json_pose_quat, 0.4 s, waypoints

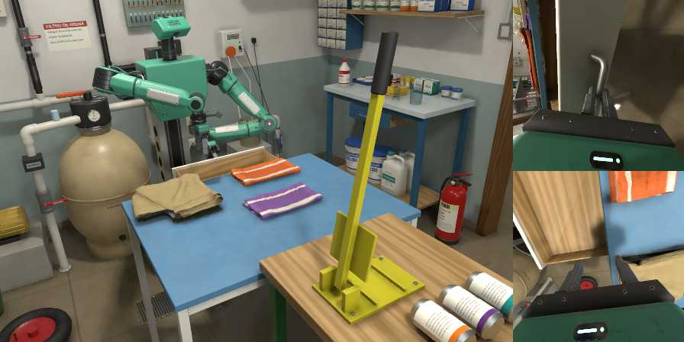R 606 -83 956, 0 0 -100, 100 0 0, 62. L 310 109 731, 83 0 -55, -55 1 -83, 12. Base. Camera 2196 -672 1586, -80 43 -41, 49 87 -5
{"right": {"position": [0.606, -0.083, 0.956], "rotation": [0.001, -0.709, -0.705, -0.001], "gripper": 0.062}, "left": {"position": [0.310, 0.109, 0.731], "rotation": [0.336, -0.619, 0.627, -0.333], "gripper": 0.012}, "base": [0.000, 0.000, 0.000]}

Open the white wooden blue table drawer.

{"right": {"position": [0.605, -0.083, 0.956]}, "left": {"position": [0.298, 0.108, 0.731], "rotation": [0.331, -0.617, 0.634, -0.329], "gripper": 0.000}}
